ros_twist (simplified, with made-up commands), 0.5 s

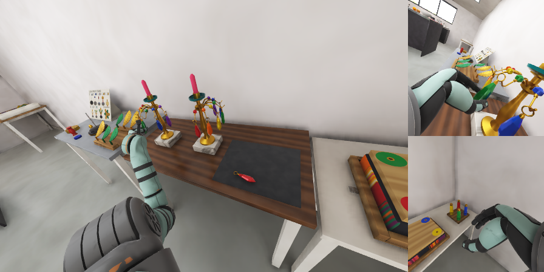R 410 -400 481, 45 35 -82, 62 -78 0, 36, tips 12 15 105, 18 63 106, 4 64 106. L 258 769 198, 75 59 -29, 62 -78 0, 10, tips 14 -23 104, 14 -53 105, 6 -38 52. Base. Head 52 27. Camera 184 72 511, 42 70 -58, 76 -62 -20

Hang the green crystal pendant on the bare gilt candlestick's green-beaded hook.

right_twist: {linear: {x: 0.000, y: 0.000, z: 0.000}, angular: {x: 0.00, y: 0.00, z: 0.00}}
right_gripper: {position: 0.036}
right_thumb: {thumb_x: 0.000, thumb_y: 0.000, thumb_z: 0.000}
right_index: {index_x: 0.000, index_y: 0.000, index_z: 0.000}
right_middle: {middle_x: 0.000, middle_y: 0.000, middle_z: 0.000}
left_twist: {linear: {x: 0.025, y: 0.023, z: -0.025}, angular: {x: 0.04, y: -0.13, z: 0.00}}
left_gripper: {position: 0.000}
left_thumb: {thumb_x: 0.000, thumb_y: 0.000, thumb_z: 0.000}
left_index: {index_x: 0.000, index_y: 0.000, index_z: 0.000}
left_middle: {middle_x: 0.000, middle_y: 0.000, middle_z: 0.000}
cmd_vel: {linear: {x: 0.000, y: 0.000}, angular: {z: 0.000}}
head: {pan: 0.00, tilt: 0.00}
